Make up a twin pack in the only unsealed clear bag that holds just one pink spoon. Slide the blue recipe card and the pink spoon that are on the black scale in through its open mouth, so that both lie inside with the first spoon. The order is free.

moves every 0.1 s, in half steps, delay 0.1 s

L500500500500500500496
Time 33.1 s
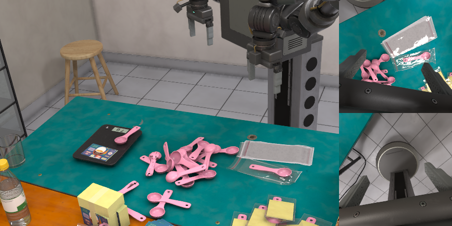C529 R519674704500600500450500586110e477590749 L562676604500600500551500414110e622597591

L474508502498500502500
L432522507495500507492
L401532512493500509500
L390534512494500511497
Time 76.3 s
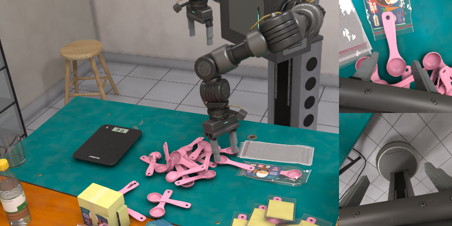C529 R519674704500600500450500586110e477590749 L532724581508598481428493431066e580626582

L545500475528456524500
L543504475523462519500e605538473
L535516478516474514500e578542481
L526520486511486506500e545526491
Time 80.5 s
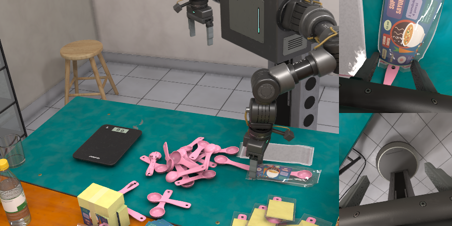C529 R519674704500600500450500586110e477590749 L550730570491600504459500409063e612638575

hold
hold
L500502500
L498506502498502500500
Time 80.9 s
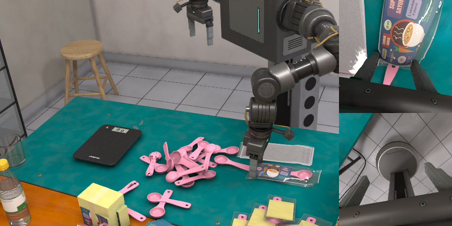C529 R519674704500600500450500586110e477590749 L550730570491600504460500409063e613638575

L491506508498504500500
L484504513500506500500
L478500516500506500500
L477500518500506500500
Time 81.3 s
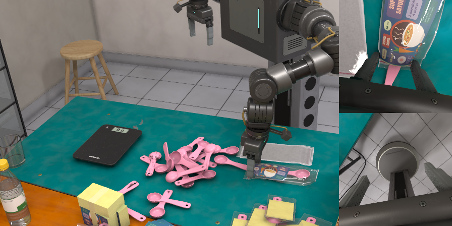C529 R519674704500600500450500586110e477590749 L548731572491600504457500410063e611638575

L479500518500508500500
L480500515
L487498510500504500500
L495500505
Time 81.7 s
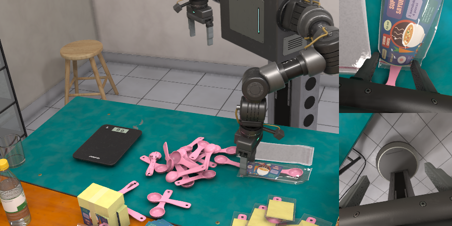C529 R519674704500600500450500586110e477590749 L544731575492600504453500412063e606638575

hold
L500500500
hold
L500498500
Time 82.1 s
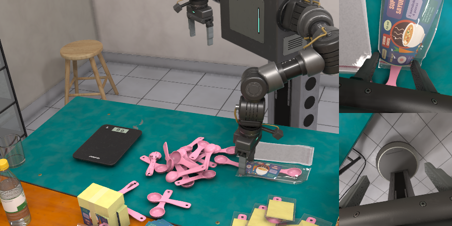C529 R519674704500600500450500586110e477590749 L544731575492600504453500412063e606638575

L500496500
L500496500500500500511
hold
hold
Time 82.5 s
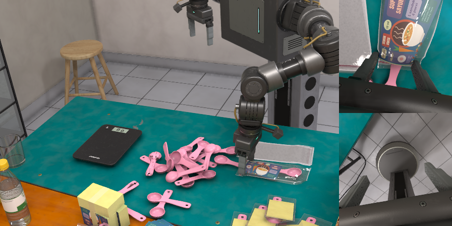C529 R519674704500600500450500586110e477590749 L544730575492600504453500412073e606638575

hold
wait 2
L500490502
L498474502
L487466506497502496495
